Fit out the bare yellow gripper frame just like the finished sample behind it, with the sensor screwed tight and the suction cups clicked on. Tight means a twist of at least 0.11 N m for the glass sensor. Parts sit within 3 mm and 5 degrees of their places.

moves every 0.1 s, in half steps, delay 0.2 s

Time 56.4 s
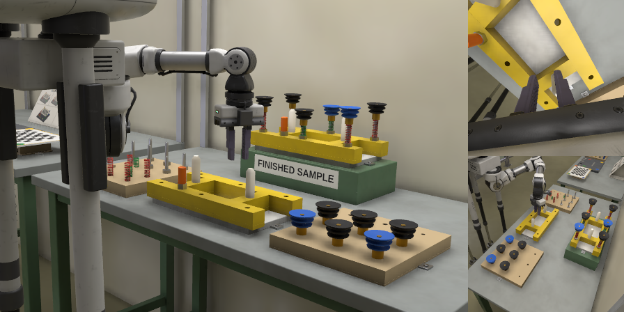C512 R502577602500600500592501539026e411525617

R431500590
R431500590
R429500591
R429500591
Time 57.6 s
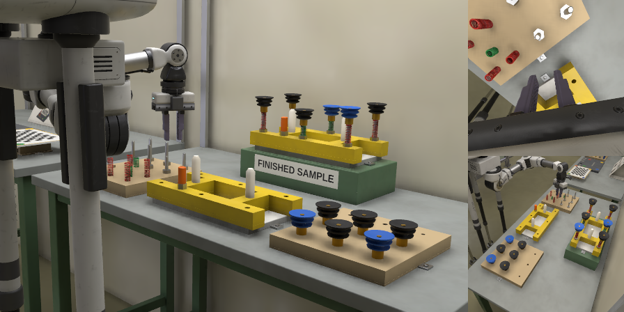C512 R459577656500600499592500539026e385534607

R440518581
R454526564
R471528541
R488522521
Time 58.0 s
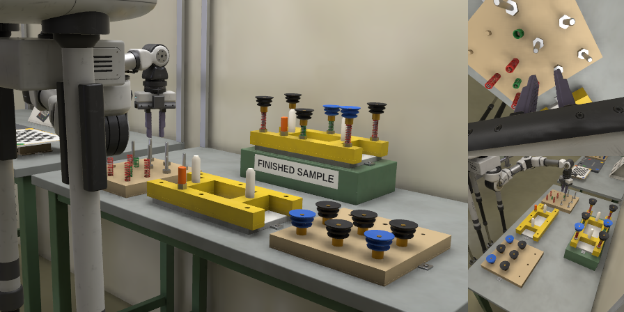C512 R444579673500600499592500539026e386536607

R496510508
hold
hold
hold
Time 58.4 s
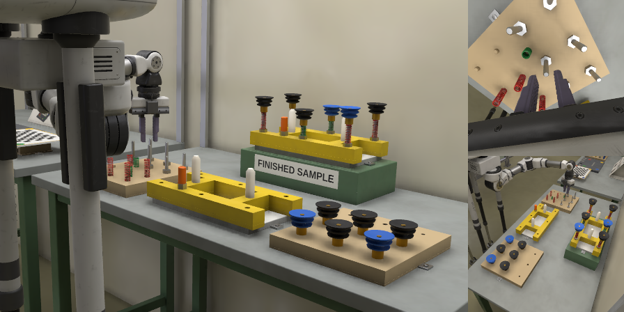C512 R440583679500600499592500539026e386538608

R500514500
R500530500
R500548500
R500554500
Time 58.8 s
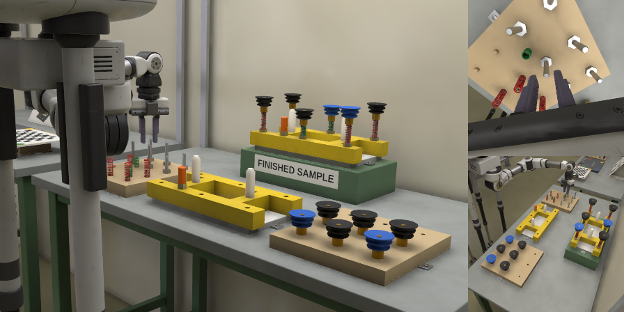C512 R440585679500600500592500539026e386539608

R500550500
R500534500
R502518499
hold
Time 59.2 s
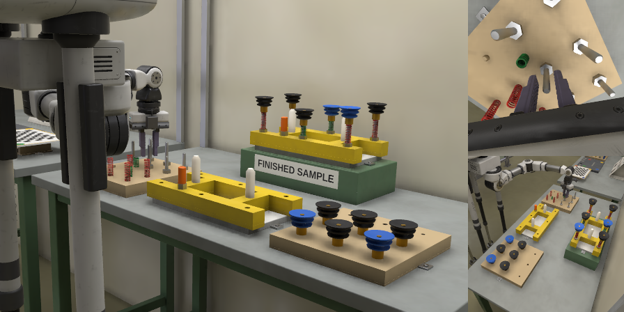C512 R440595679500600500592500539026e385544608

hold
R500498500500500500474
hold
hold
hold
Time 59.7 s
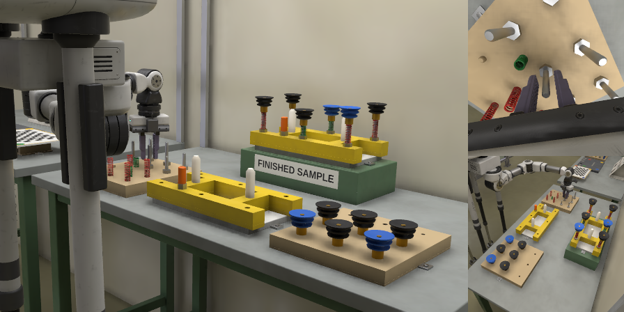C512 R440596679500600500592500539026e385545608

hold
hold
R500498500
R500482500
R500460500
